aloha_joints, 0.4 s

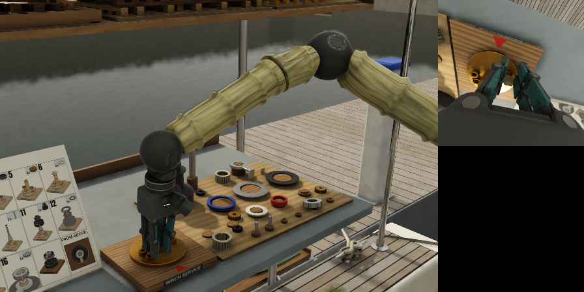R joints 121 -3 58 79 -57 -69 90, 771 224 85, 11 -5 -99, 38 92 0, 21. Torso joints 550. Camera 210 1055 684, 42 -84 -34, -89 -45 1
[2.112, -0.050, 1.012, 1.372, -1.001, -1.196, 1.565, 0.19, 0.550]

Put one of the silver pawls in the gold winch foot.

[2.094, -0.043, 1.007, 1.382, -1.013, -1.180, 1.569, 0.14, 0.549]
